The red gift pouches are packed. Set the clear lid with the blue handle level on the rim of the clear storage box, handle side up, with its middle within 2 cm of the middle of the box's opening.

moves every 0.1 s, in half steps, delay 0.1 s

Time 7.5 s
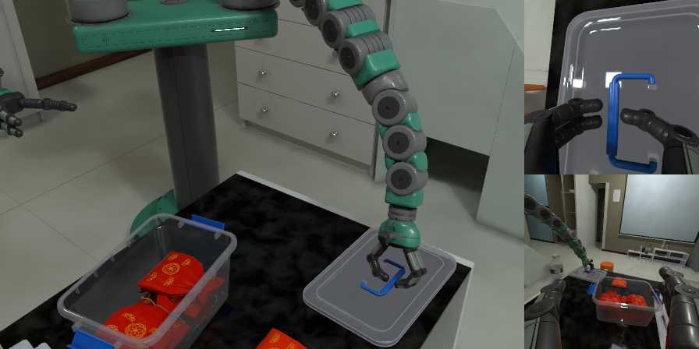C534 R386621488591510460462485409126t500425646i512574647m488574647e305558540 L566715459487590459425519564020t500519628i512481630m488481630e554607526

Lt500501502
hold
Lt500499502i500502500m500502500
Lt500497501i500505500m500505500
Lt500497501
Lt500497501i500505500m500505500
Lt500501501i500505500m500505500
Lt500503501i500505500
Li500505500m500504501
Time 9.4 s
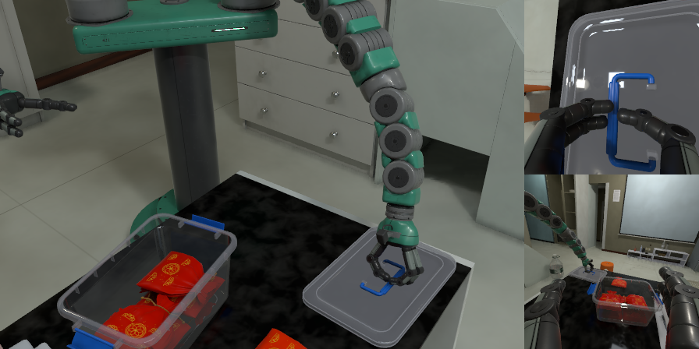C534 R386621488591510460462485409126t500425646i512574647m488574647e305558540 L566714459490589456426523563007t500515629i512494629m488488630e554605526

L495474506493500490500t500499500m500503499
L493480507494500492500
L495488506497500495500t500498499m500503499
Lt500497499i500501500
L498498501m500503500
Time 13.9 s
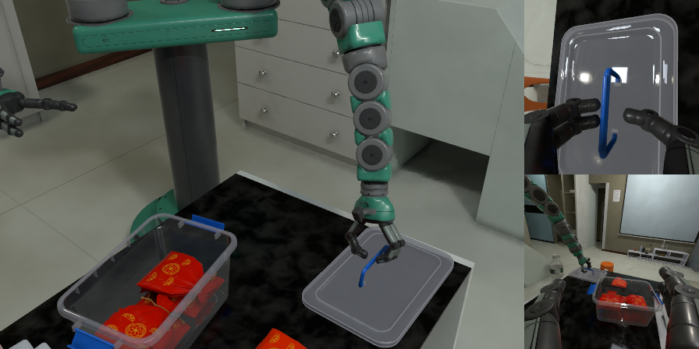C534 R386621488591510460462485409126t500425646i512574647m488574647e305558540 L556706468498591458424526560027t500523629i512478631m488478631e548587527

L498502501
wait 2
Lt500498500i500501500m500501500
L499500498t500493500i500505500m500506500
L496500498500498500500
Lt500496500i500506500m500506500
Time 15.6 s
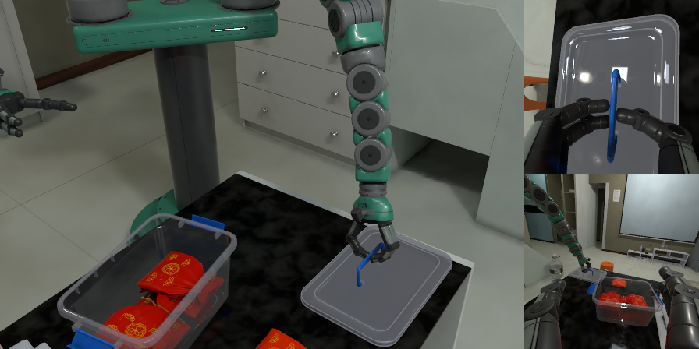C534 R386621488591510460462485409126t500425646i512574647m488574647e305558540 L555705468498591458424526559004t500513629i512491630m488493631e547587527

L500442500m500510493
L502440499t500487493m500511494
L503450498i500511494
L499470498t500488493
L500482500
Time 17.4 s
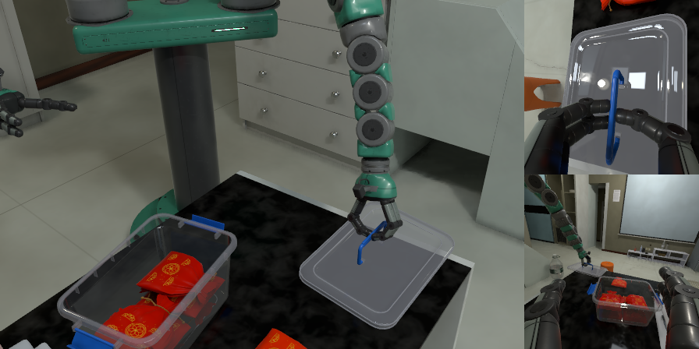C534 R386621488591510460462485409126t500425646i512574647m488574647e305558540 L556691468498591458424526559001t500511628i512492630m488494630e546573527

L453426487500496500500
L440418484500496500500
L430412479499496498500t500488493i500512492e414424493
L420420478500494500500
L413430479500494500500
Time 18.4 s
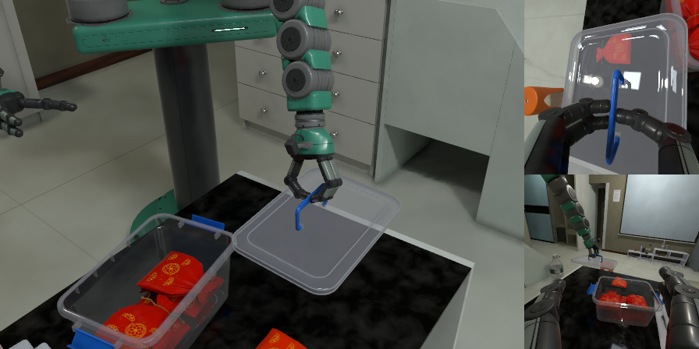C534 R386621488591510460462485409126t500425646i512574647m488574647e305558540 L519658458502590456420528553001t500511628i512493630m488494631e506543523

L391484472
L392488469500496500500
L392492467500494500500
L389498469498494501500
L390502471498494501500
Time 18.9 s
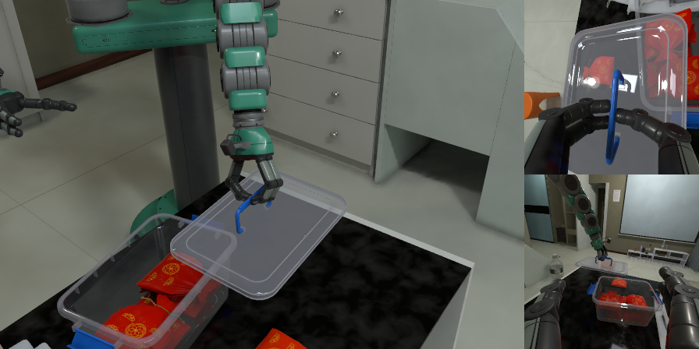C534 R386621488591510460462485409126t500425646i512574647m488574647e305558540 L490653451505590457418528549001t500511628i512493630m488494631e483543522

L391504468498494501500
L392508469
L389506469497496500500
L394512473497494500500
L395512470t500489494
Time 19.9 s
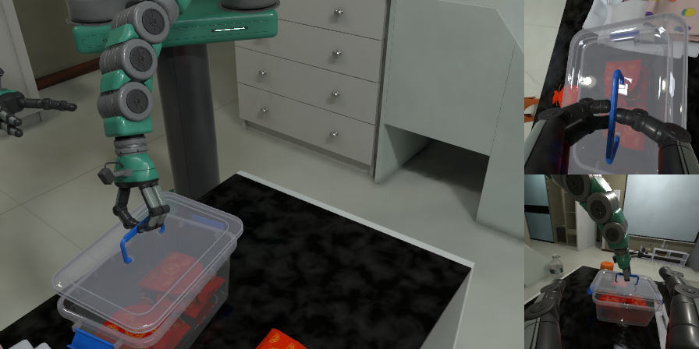C534 R386621488591510460462485409126t500425646i512574647m488574647e305558540 L440659437509589456414529541001t500511629i512493630m488494631e456562516

L497504500
hold
hold
hold
L504518499496498501500
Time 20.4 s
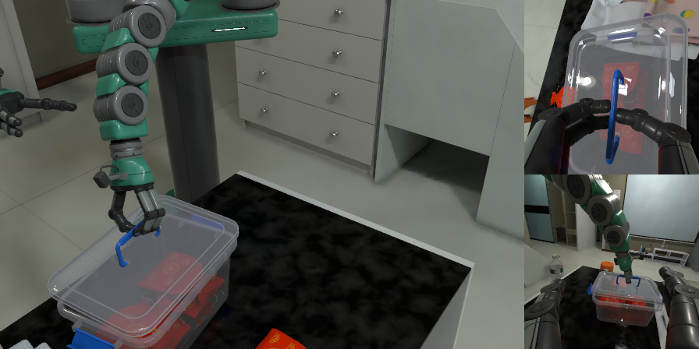C534 R386621488591510460462485409126t500425646i512574647m488574647e305558540 L439660437509589456414529541001t500511629i512493630m488494631e455562516

L508536497492498503500
L504536499
L498524501
L494516505
L494512505
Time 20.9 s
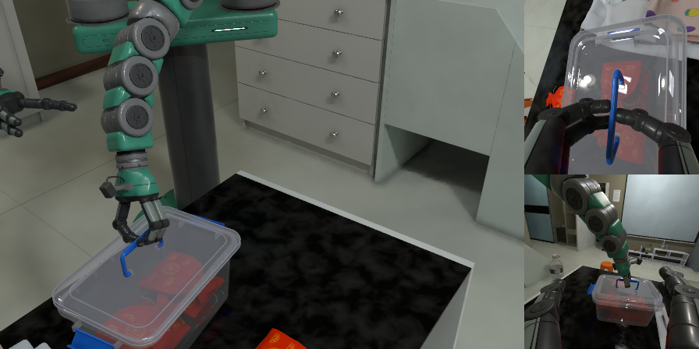C534 R386621488591510460462485409126t500425646i512574647m488574647e305558540 L440666437508588453413529540001t500511629i512493630m488494631e456567515

L497512502
L500516500
L500514500
hold
Lt500490497m500511493
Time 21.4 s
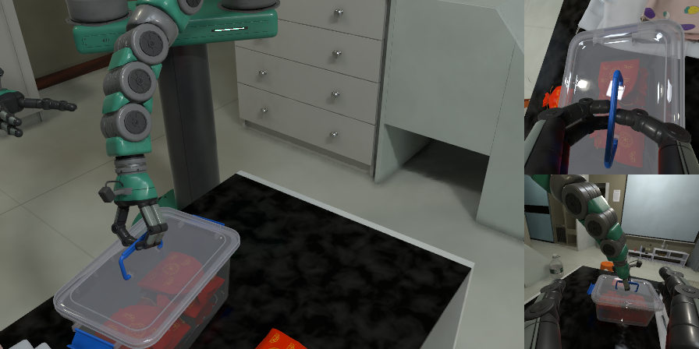C534 R386621488591510460462485409126t500425646i512574647m488574647e305558540 L439668437508588452413529540000t500511627i512492629m488495630e455569515

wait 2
L501504502500498500500
L500500500
L500500500
L500500500499498498500
L500504500i500513492m500512491
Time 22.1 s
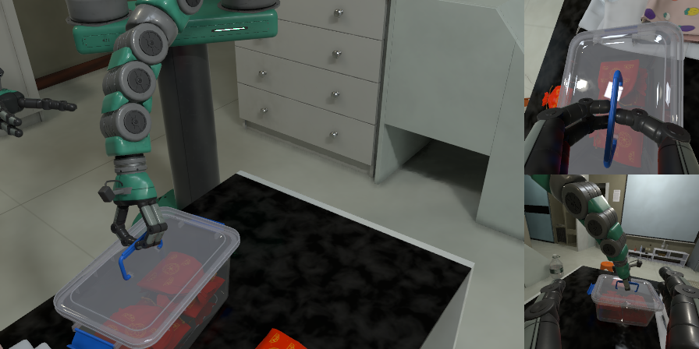C534 R386621488591510460462485409126t500425646i512574647m488574647e305558540 L438668437508588453412529539000t500511628i512492629m488494631e455569515

L500510500
L502512499
L500506497
L502506499
hold
hold
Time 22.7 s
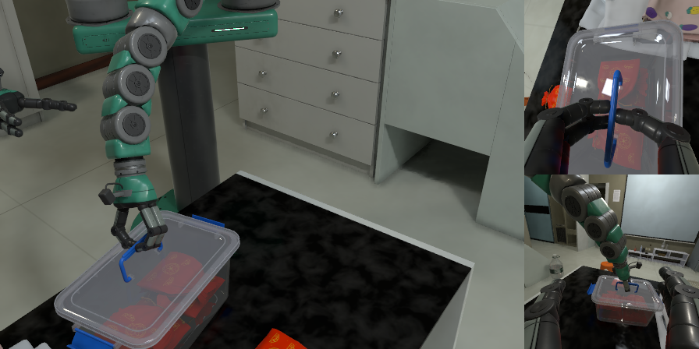C534 R386621488591510460462485409126t500425646i512574647m488574647e305558540 L438670437508587452412529538000t500511628i512493628m488494631e455570515

L500504500502500499500t500495499i500507497m500506496
L500502500t500500501i500501500m500501500
L500500500t500501500i500499500m500499500
Lt500502500i500499500m500499500
L500498500t500502500i500499500m500498499
L500494500t500503500i500498500m500498499
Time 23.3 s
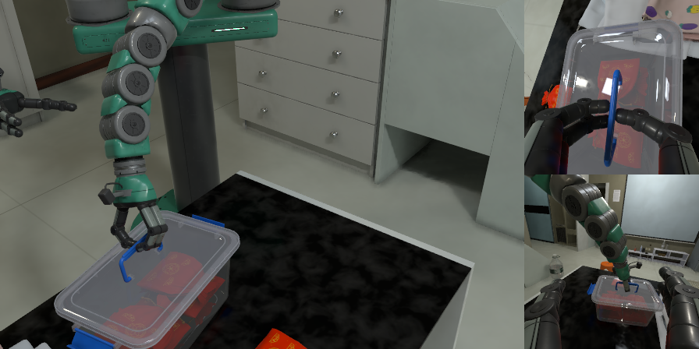C534 R386621488591510460462485409126t500425646i512574647m488574647e305558540 L438670437509588453412529538004t500512628i512490629m488492632e454570515

L502484499t500510502i500491500m500488498
L502472499t500515501i500485501m500484499
L500454503t500518502i500483501m500484500e501464509
L500440510t500516506i500481507m500480506
L505428524t500515513i500485511m500481512
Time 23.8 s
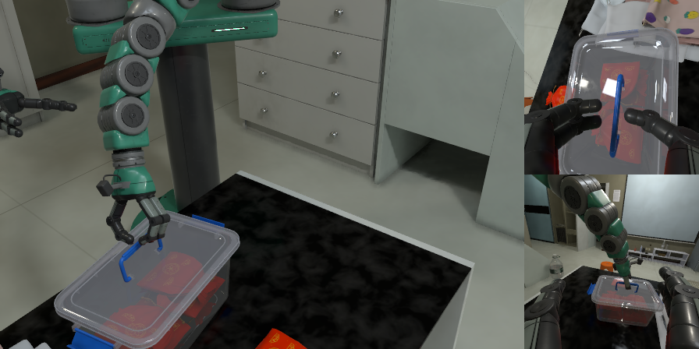C534 R386621488591510460462485409126t500425646i512574647m488574647e305558540 L439662438509587452412530538037t500530630i512475630m488476631e454562518

L508420539t500509511
L511432553t500504505i500494506e486420552
L513446562t500502501i500496503e480432558
L515454568t500502501
L518462576t500501500
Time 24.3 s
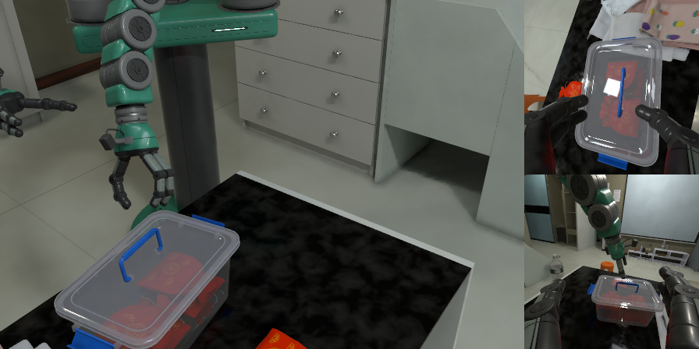C534 R386621488591510460462485409126t500425646i512574647m488574647e305558540 L441646448508587452412530538064t500541641i512461642m488459642e451545528

L516466574t500499499
L515472568
L510478555t500500499
L506486540t500501500
L505490524
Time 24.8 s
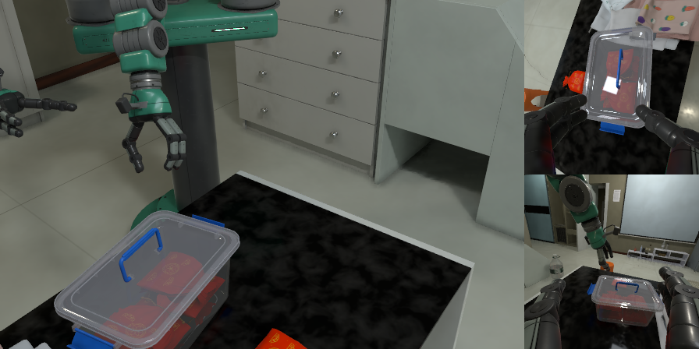C534 R386621488591510460462485409126t500425646i512574647m488574647e305558540 L445638466508587452412529538065t500541641i512459643m488459642e440530542

hold
L501500504
hold
hold
hold
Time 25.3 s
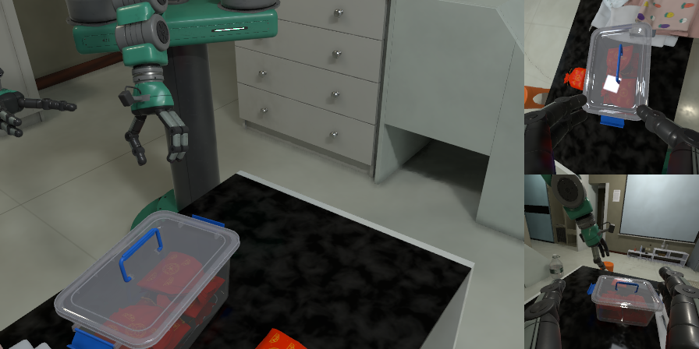C534 R386621488591510460462485409126t500425646i512574647m488574647e305558540 L446637469509588452412529538066t500542641i512459643m488459642e438528543

hold
hold
L501502502
hold
hold
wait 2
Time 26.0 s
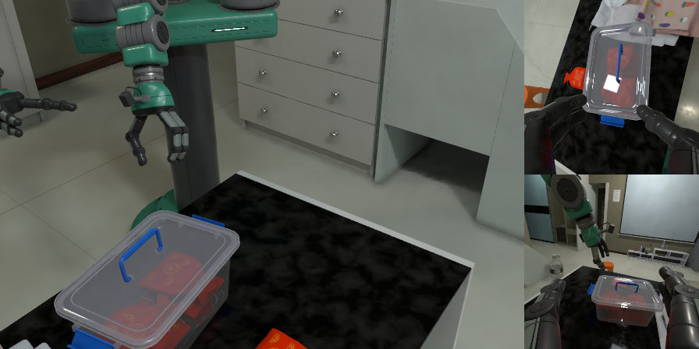C534 R386621488591510460462485409126t500425646i512574647m488574647e305558540 L446637469509588453412529538066t500542641i512459643m488459642e438528543

hold
hold
hold
hold
hold
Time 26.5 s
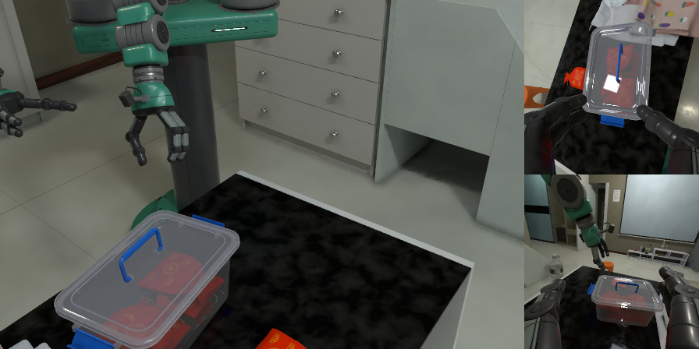C534 R386621488591510460462485409126t500425646i512574647m488574647e305558540 L446637469509588453412529538066t500542641i512459643m488459642e438528543

done
